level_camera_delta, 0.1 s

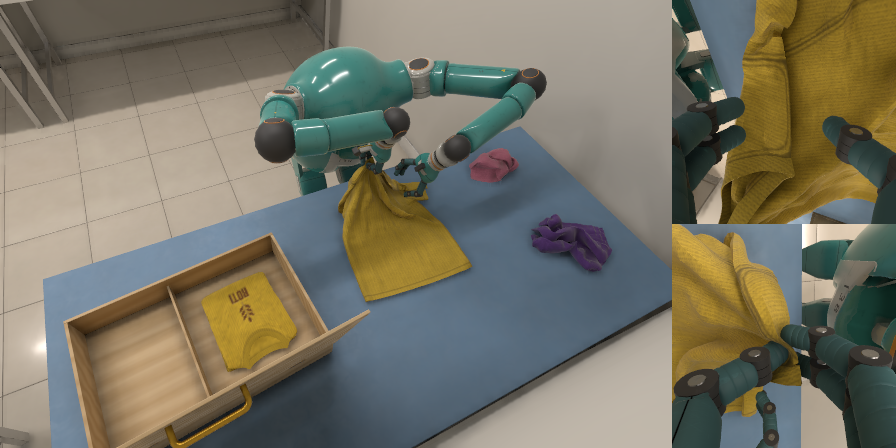R 142 837 811, -15 94 31, -41 -35 84, 0, tips 0 -5 142, 12 6 144, -12 7 145. L 270 930 822, -43 88 21, 28 35 -89, 57, tips 0 37 145, 12 -36 147, -12 -36 146. Base. Camera 1030, 4 82 57, 100 -5 0

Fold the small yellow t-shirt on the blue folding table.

R500500500t500521487i500484492m500480490 L490508498497500508499t500500500i500500500m500500500 B500500500
